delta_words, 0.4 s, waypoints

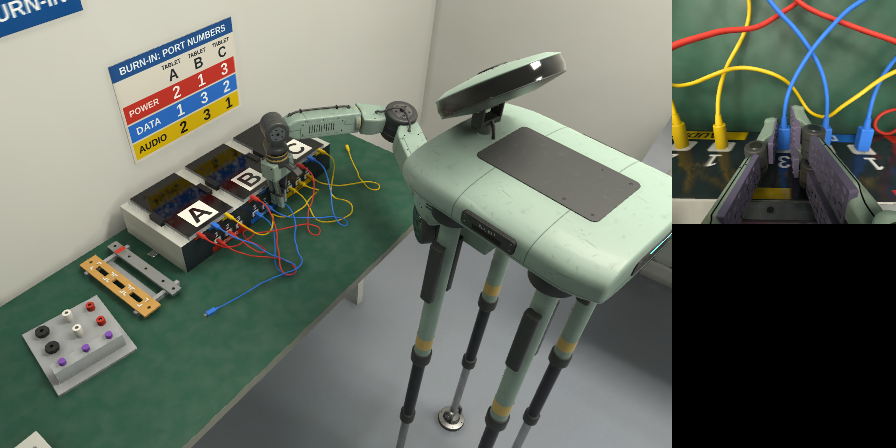R -153 1074 1291, 2 100 -1, -60 0 -80, 12. Base. Camera 1125, 1 67 74, 100 -1 0

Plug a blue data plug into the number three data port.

R away 1 tipaway 1 tipleft 1 open 14 B500500500
